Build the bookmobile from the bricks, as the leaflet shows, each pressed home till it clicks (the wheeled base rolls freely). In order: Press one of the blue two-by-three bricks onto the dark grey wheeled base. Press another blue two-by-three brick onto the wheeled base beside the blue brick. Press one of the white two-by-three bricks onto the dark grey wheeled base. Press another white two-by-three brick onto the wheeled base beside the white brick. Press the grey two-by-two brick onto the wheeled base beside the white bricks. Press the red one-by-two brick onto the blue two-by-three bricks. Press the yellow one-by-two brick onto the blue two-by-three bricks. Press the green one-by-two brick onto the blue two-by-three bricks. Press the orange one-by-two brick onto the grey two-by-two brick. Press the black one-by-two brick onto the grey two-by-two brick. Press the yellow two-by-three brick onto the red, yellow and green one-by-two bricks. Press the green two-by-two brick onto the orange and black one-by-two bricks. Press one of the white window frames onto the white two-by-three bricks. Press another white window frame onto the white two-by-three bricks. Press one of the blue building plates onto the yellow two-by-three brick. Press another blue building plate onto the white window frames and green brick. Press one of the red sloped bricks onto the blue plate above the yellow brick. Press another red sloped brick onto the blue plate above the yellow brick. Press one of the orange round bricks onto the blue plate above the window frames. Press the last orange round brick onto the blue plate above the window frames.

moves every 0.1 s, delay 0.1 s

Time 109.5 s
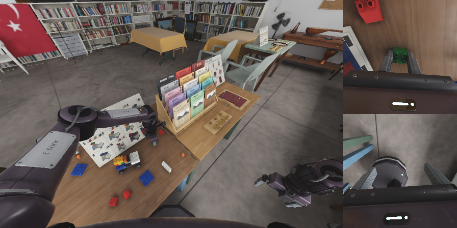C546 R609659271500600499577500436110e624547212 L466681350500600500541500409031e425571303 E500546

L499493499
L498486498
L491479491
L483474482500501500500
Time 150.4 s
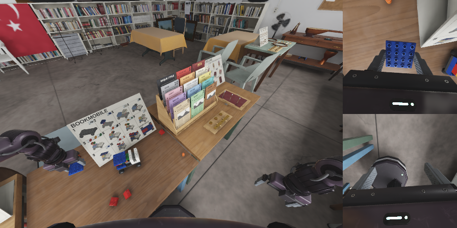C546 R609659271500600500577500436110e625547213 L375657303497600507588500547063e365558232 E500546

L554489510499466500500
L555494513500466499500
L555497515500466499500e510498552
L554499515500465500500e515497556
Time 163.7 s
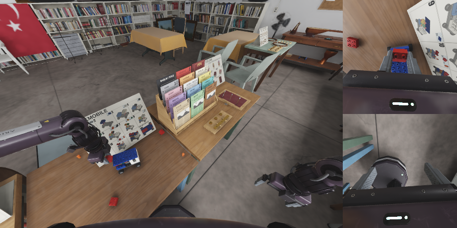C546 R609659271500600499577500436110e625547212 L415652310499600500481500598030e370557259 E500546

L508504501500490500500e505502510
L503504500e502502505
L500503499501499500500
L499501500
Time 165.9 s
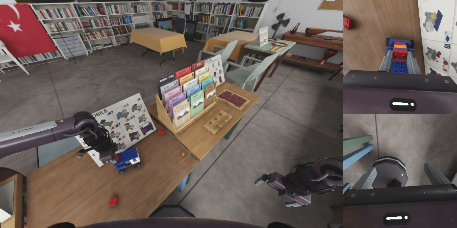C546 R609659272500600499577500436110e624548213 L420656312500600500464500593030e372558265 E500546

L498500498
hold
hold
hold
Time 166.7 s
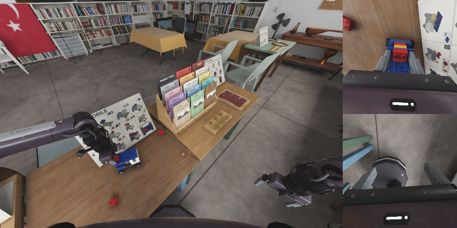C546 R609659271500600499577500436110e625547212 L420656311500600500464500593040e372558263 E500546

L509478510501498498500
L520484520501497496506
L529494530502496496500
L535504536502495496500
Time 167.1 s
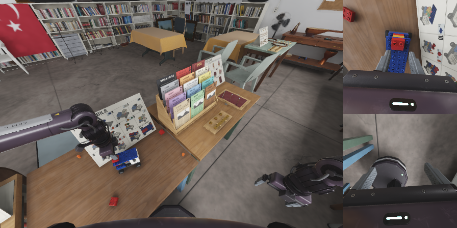C546 R609659271500600500577500436110e625548212 L425647316503600501461500592040e373556266 E500546

L538509538502494495500e526503538
L537512536503495495500
L536513536503495496500
L535513536503495496500
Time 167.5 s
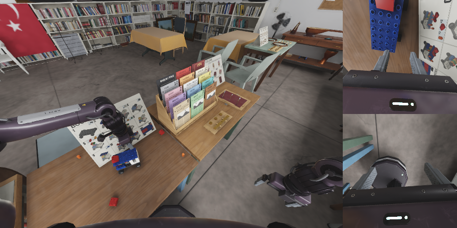C546 R609659271500600499577500436110e625548212 L441651332510599505454500589046e384558281 E500546

L535512537504495495500
L535513537504495495500
L535514537503494497500
L535513537502494498500
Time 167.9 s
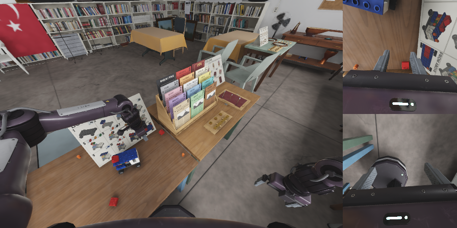C546 R609659271500600499577500436110e625547212 L457658349516598509448500585046e397564293 E500546

L534514536501495499500e550509522
L532516534501495500500
L527516530501496500500
L520515522501497500500
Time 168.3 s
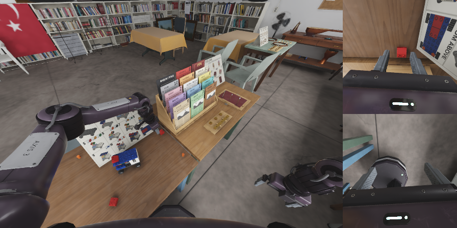C546 R609659271500600499577500436110e624547211 L473664365516598512440500580046e419569302 E500546

L511512513501497500500
L504509506
L500505501
hold
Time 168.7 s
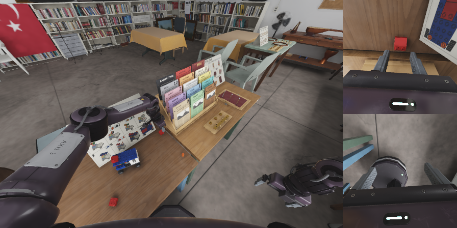C546 R608659271500600499577500436110e624547211 L479670372516598512437500578046e433573304 E500546

L498499499
hold
L499500499
L498506498
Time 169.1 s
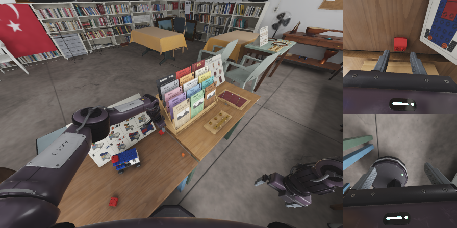C546 R609659271500600499577500436110e624547211 L480671372516598513437500578046e434573304 E500546

L498512498
L498516498
L499516498
L500512498
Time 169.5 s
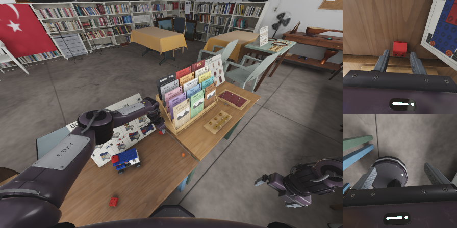C546 R609659271500600499577500436110e624547211 L479677372516598512437500578046e436576303 E500546

L500507499501500500460
L499503498500500500460
L498500498500500500460
hold
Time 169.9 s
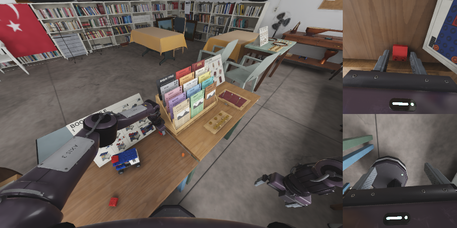C546 R609659271500600499577500436110e624547211 L479680372516598513437500578046e439579302 E500546

L499499499500500500460
L499499499500500500469
L499498498
L499493498
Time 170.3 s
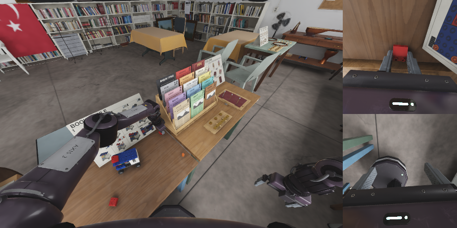C546 R609659271500600499577500436110e624547211 L479680372516598513437500578030e439579302 E500546

L497486497
L491476490500502499500
L485469481500504499500
L475468470500505500500e447479494
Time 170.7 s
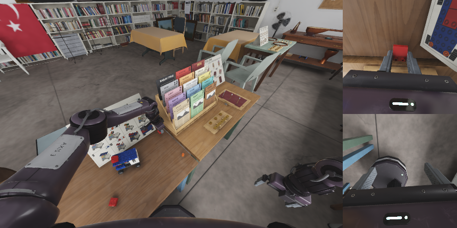C546 R608659271499600499577500436110e624547211 L477672369516598513439500579030e431575303 E500546

L468472462500505500500e443478487
L464476458499506500500
L464478457499506500500
L464479457499506500500
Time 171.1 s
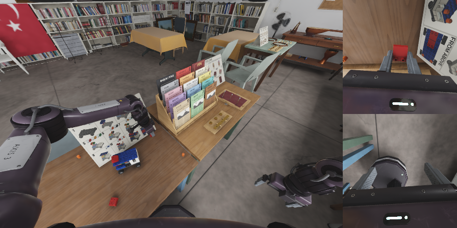C546 R609659271500600499577500436110e624547211 L463660354517598512446499584030e406566297 E500546

L463480457499507500500
L463481457499507499500
L463481457499506499500
L463482457499506500500
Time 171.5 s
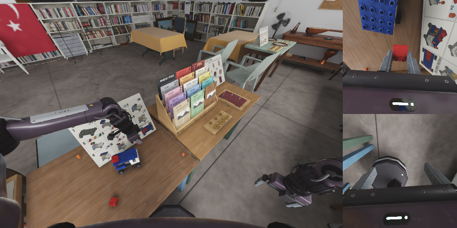C546 R609659271500600499577500436110e625547211 L447651335519598510454500589030e385561282 E500546

L463485457499506500500
L468491462499505500500
L474498470500504500500
L484504481500503500500
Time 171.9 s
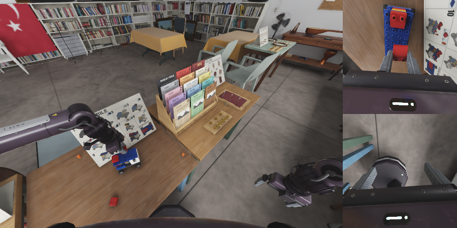C546 R609659271500600500577500436110e625547212 L433646319519598508462500592030e372558263 E500546

L492508491499502500500
L497508497
L499505499
hold
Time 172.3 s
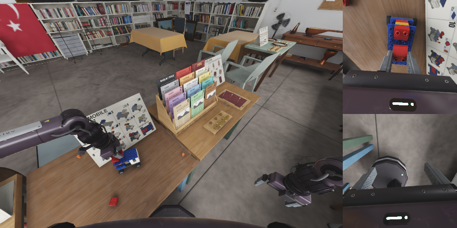C546 R609659271500600499577500436110e625548212 L430649315519598507464501593030e369558257 E500546

hold
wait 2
L500500499
hold
Le500496502
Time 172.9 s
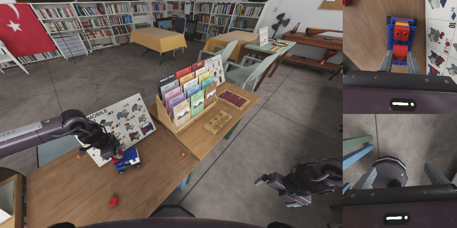C546 R609659271500600499577500436110e625548212 L429649315519598507464500593030e369559257 E500546

L501500499
L501499499
hold
hold
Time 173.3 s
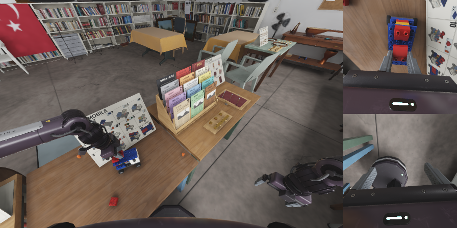C546 R609659271500600499577500436110e625547212 L430649315519598507464500593030e370557258 E500546

hold
L500507499
L500513499
L499512499
L499507500
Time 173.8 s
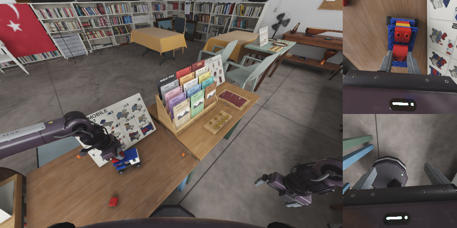C546 R609659271500600499577500436110e625548212 L430652315519598507464501593030e370558259 E500546

L500505499
L500504499
L500503499
L499505499
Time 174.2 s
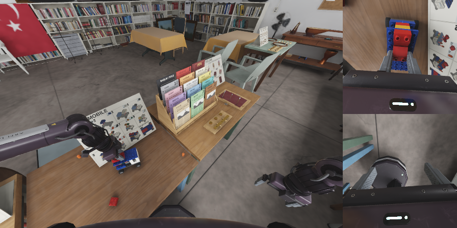C546 R609659271500600500577500436110e625548212 L430654315519598507464500593030e370559259 E500546

L499508499
L498510499
hold
L497510498
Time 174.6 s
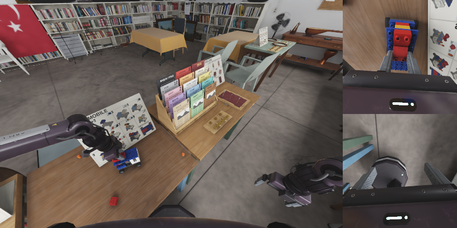C546 R609659272499600500577500436110e624548213 L430655316519598508464499593030e370559260 E500546

hold
hold
hold
L497505498
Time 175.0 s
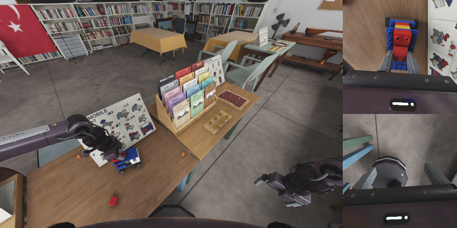C546 R609659272500600500577500436110e624548213 L430655316519598509464499593030e370559260 E500546

L497501498
L498499499
L499498499
hold
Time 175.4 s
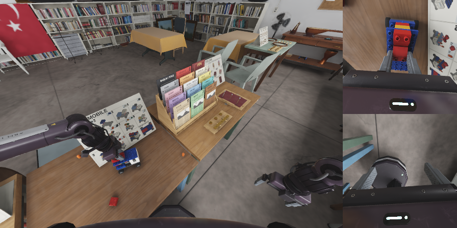C546 R609659271500600499577500436110e625548212 L430654315519598507464500593030e370559259 E500546

hold
L500498499
hold
hold
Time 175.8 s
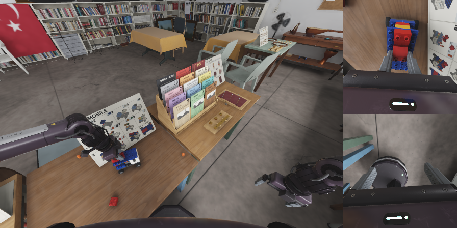C546 R609658271500600500577500436110e625547212 L430654315519598507464500593030e370559259 E500546

hold
hold
L499502499
L499504499
L500504499
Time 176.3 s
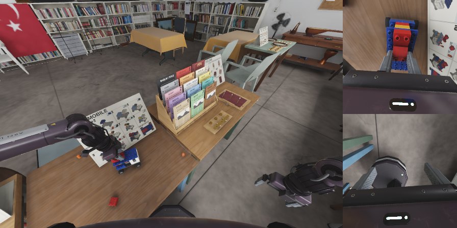C546 R609659271500600499577500436110e625547212 L430654315519598507464500593030e370559259 E500546

L500504499
L499506499
L498508499
L498508499
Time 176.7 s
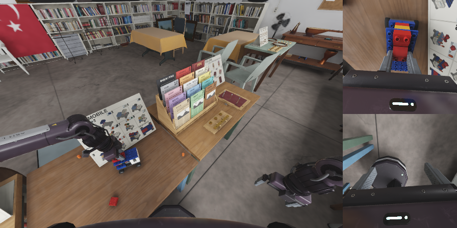C546 R609659271500600500577500436110e624548212 L430655316520598508464500593030e370559260 E500546

hold
hold
hold
L498503498
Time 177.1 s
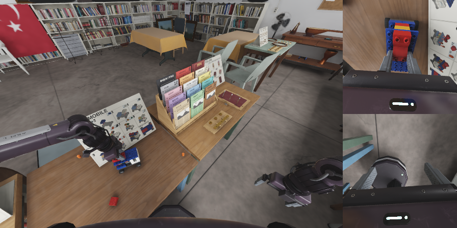C546 R609659272500600500577500436110e624548213 L430656316520598508464500593030e370560260 E500546

L498501498500500500510
L498500498
hold
hold
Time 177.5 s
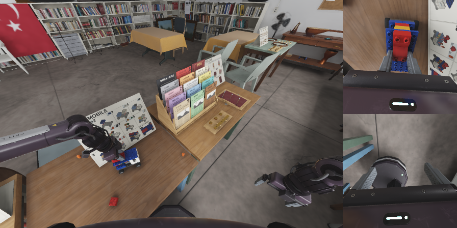C546 R609659271500600499577500436110e625548212 L430655315520598508464500593039e370560259 E500546

L500498499
L500489499
L497479498
L485477494499498501500
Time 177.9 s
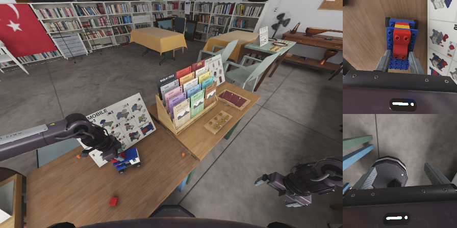C546 R609659271500600499577500436110e625547212 L430652315520598508464500593040e370559259 E500546

L470479490499496503490
L457484486499495503500
L449489483499494502500
L445493482498494503500
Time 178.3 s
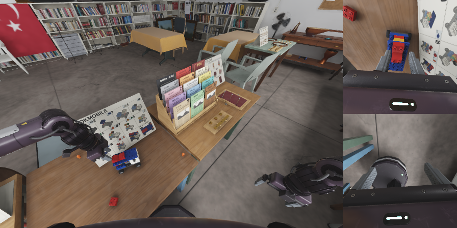C546 R609659271500600499577500436110e625547212 L415644310516598507458500591040e366557248 E500546

L443496484498494503500
L443500487499494503500
L444505492499494503500
L444511500498494503500
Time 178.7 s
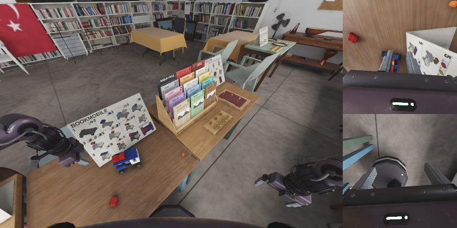C546 R609659271500600499577500436110e625548212 L390643305511599507450500586030e365557232 E500546

L446517508498494503500
L452524518498494503500
L458529525498494503500
L464532530499494503500e505504545
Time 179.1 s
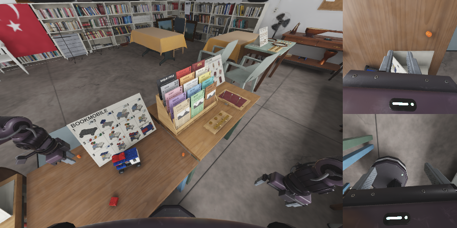C546 R609658272500600499577500436110e625548212 L367652310507600504442501581030e365557237 E500546

L468533531499494504500
L473528528499495504500
L480526521498496503500
L488519513499497503500
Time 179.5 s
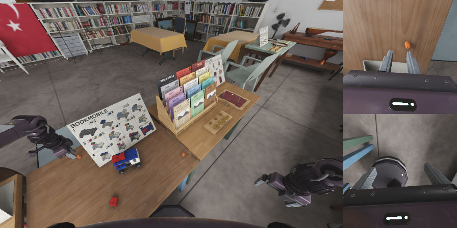C546 R609659271500600499577500436110e625548212 L354666322503600501435501576030e369561256 E500546

L495512506499499503500
L498505502
L500500500500500501500
hold
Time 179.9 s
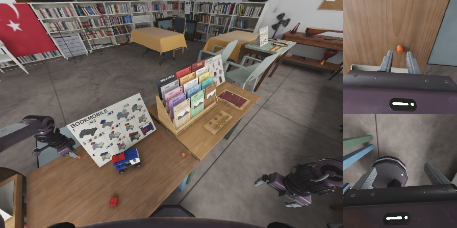C546 R609659271500600499577500436110e625547212 L351671325500600500434500575030e373564265 E500546

L501499500
L501501500
L500507499
L499514499
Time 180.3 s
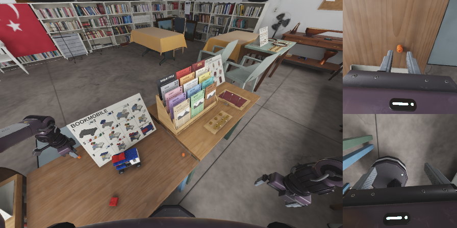C546 R609659271500600499577500436110e625548212 L351672325500600500434500575030e373564265 E500546

L500517499
L500517499
L500512499
L501507498500500500470
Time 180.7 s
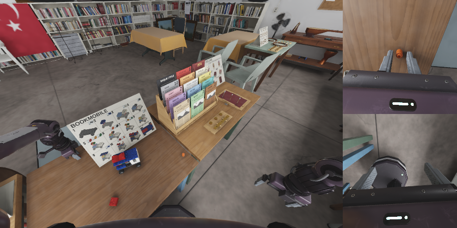C546 R609659271500600499577500436110e625548212 L351679325500600500434500575030e376568267 E500546

L501503499
hold
L500499499
hold
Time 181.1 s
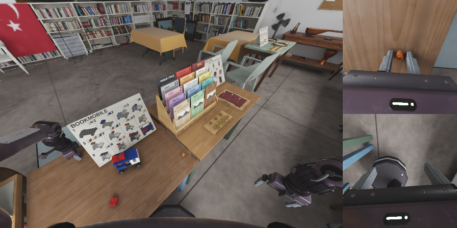C546 R609659271500600499577500436110e625548212 L351681325500600500434500575027e376569268 E500546

hold
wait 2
L500498499
L500493499
L500486500500501500500
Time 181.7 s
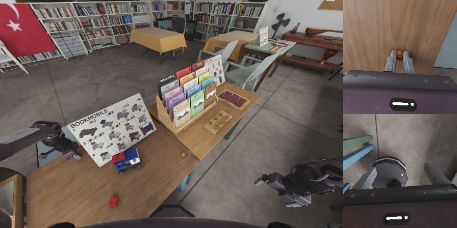C546 R609659271500600499577500436110e625548212 L351680325500600500434500575014e376569268 E500546

L496474502500507500500
L490466506500513500500
L477468512500517500500
L471475514500520500500
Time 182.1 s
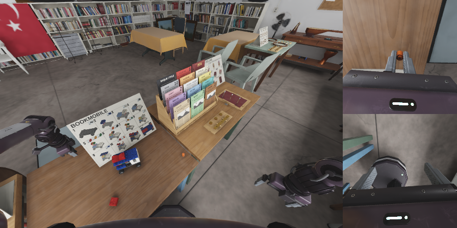C546 R609659271500600499577500436110e625548212 L348670327500600500442500582014e374565267 E500546

L489482499500519500500
L511487479500516500500
L523488467500516500500
L531488462500519500500
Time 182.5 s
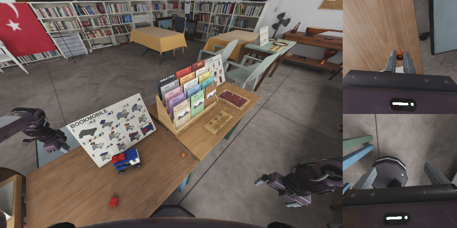C546 R609659271500600499577500436110e625547211 L344662326500600500467500594014e373560264 E500546

L538489462500520500500
L543490467500521499500
L548491473500522499500
L551490481500521499500
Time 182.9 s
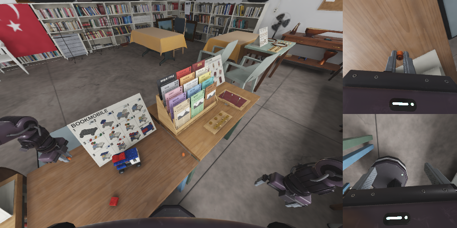C546 R609659271500600500577500436110e625548212 L359657311499600500497500600014e366557244 E500546

L553489489499521500500
L554490498499521500500
L554491505499521499500
L553491512500522499500
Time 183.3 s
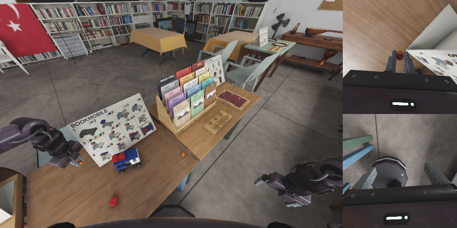C546 R609659271500600499577500436110e625548213 L382653306499600500530500596014e365557240 E500546

Re500499501 L552491515500521499500e507494536
L552491517500521500500
L551490519500521500500
L550492519500521500500
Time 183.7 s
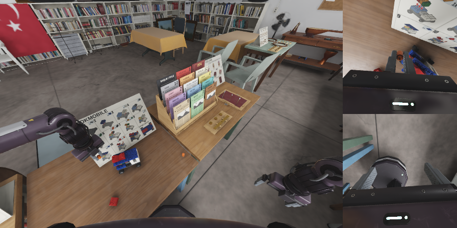C546 R609659271500600499577500436110e625548212 L406649312500600500559500581014e368555254 E500546

L550492520500521499500e523494545
L551494520500521499500e525493544
L548497518500521500500e529496542
L541501515500518500500e526498534
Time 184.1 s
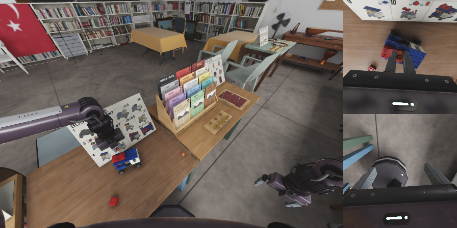C546 R609659271500600499577500436110e625547212 L428646321500600500582500557014e378553274 E500546

L531505512501513499500e522499525
L518507507501509499500e514502515
L507508502500505500500
L501506499500502500500
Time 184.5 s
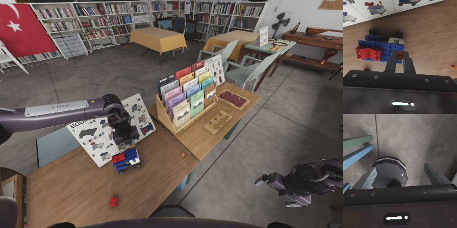C546 R609659271500600499577500436110e624547212 L442648326500600500593500538014e387553285 E500546

L499503499
hold
hold
hold
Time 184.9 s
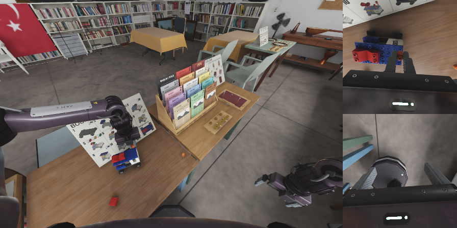C546 R609659271500600499577500436110e625547212 L443650326500600500593500536014e388553286 E500546

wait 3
L498499499
hold
hold
L500507500
L500513500
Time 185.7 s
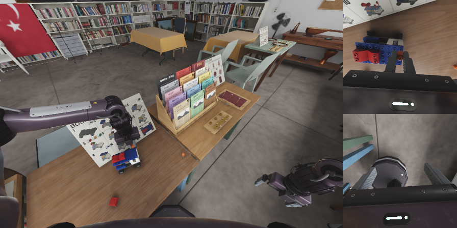C546 R609659271500600499577500436110e625547212 L443649326500600500593500536014e388553286 E500546

L500512499
L499508499
L499505499
L499503499
